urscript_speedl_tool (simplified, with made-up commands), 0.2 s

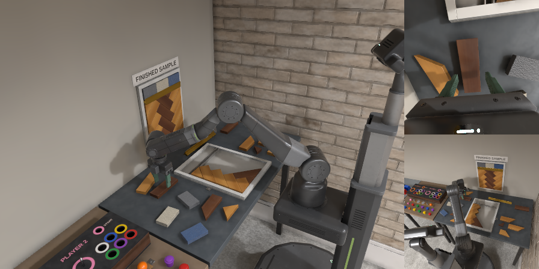R -228 896 1156, 1 100 0, 82 0 -57, 64. Base. Camera 946, -2 49 87, 100 5 0

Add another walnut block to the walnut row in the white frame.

speedl(in_tool([-0.009, -0.010, 0.015, -0.01, 0.01, -0.03]), a=5)
rq_move(107)
set_base([0.000, 0.000, 0.00])
